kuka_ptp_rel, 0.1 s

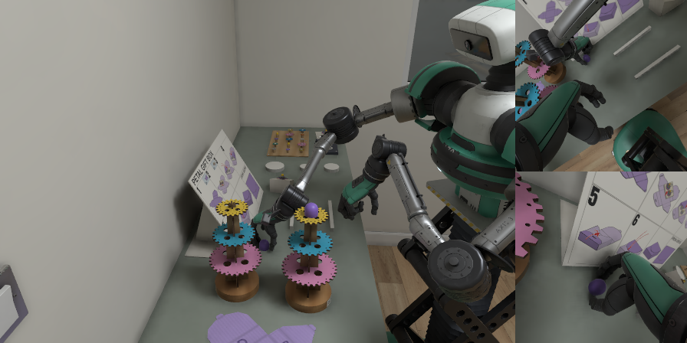R joints 67 31 -92 81 -147 83 -68, 543 -186 19, 0 0 -100, 65 -76 0, 44, tips 15 17 125, 24 77 125, 6 76 125, -10 40 66, -21 39 60. L joints 50 17 -71 124 39 -99 71, 277 -87 164, -33 -4 -94, -89 35 29, 46, tips 15 -16 124, 24 -77 125, 6 -77 125, -10 -40 66, -22 -39 60. Torso joints 325. Base. Camera 676 780 751, -11 -89 -44, -99 14 -3

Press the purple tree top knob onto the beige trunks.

R: GRIP(33.6)
R: SET_thumb({thumb_x 0.0, thumb_y 2.0, thumb_z 0.0})
R: SET_index({index_x 0.0, index_y -1.5, index_z 0.0})
R: SET_middle({middle_x 0.0, middle_y -2.0, middle_z 0.0})
